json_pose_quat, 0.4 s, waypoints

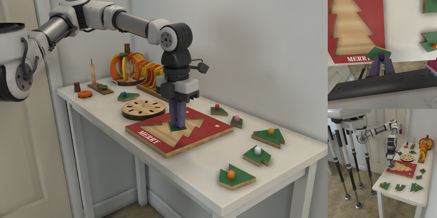R 638 -50 94, 0 0 -100, 35 -94 1, 14. Base. Camera 285 -759 450, 37 85 -38, 91 -42 -4
{"arm": {"position": [0.638, -0.050, 0.094], "rotation": [0.003, 0.984, 0.177, 0.001], "gripper": 0.014}, "base": [0.000, 0.000, 0.000]}

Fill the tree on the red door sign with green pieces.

{"arm": {"position": [0.629, 0.035, 0.068], "rotation": [-0.001, 0.914, 0.406, -0.002], "gripper": 0.000}}
